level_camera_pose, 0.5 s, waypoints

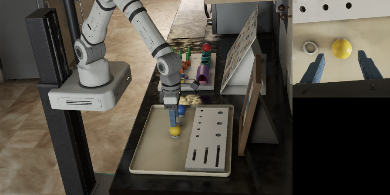R 7 861 1392, 0 100 0, -18 0 -98, 58. Base. Camera 939, -5 48 88, 99 11 0
R502715598500600500482500402058 B500500500

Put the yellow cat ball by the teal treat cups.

R501726598500600500481500402058
